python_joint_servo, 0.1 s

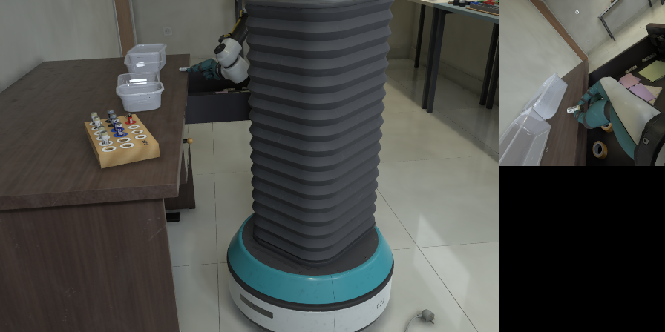R joints -47 27 105 127 96 30, 25 -516 743, 52 -83 -21, -85 -53 -1, 3, tips 16 34 124, 16 59 125, 6 44 67, -10 41 60, -22 40 54. Torso joints 343. Base. Camera 1106 797 1141, -65 -63 -42, -68 73 -3
arm.servo_j([-0.815, 0.466, 1.839, 2.220, 1.671, 0.524])
arm.gripper.move(0.003)
arm.move_thumb(0.016, 0.034, 0.124)
arm.move_index(0.016, 0.059, 0.125)
arm.move_middle(0.006, 0.044, 0.067)
arm.move_ring(-0.010, 0.041, 0.060)
arm.move_little(-0.022, 0.040, 0.054)
torso.move(0.343)
base.move(0.000, 0.000, 0.000)

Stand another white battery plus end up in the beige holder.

arm.servo_j([-0.818, 0.487, 1.947, 2.211, 1.781, 0.513])
arm.gripper.move(0.000)
arm.move_thumb(0.016, 0.039, 0.123)
arm.move_index(0.017, 0.055, 0.124)
arm.move_little(-0.021, 0.040, 0.054)
